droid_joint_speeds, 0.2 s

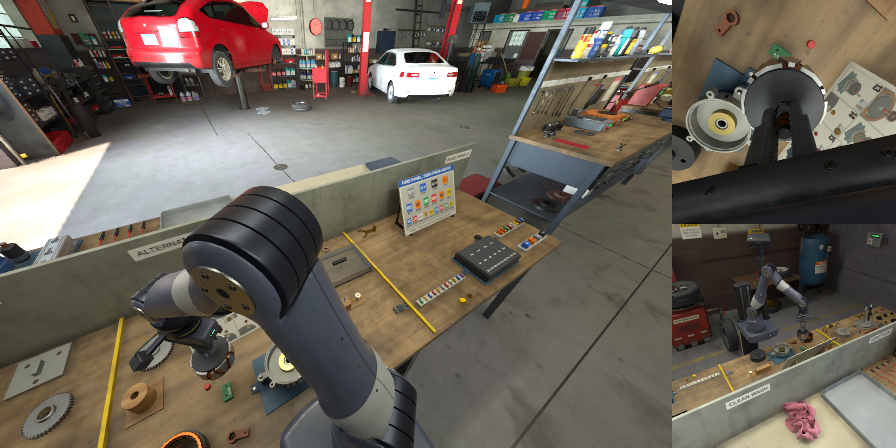R joints -40 29 95 0 56 80, 377 270 234, 0 0 -100, 64 77 0, 14. Torso joints 584. Base. Camera 16 112 820, 67 -39 -63, -50 -87 0

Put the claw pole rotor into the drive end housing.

[0.34, -0.45, 0.67, 0.00, -0.22, -0.34, 1.00, 0.000, 0.000, 0.000, 0.00]
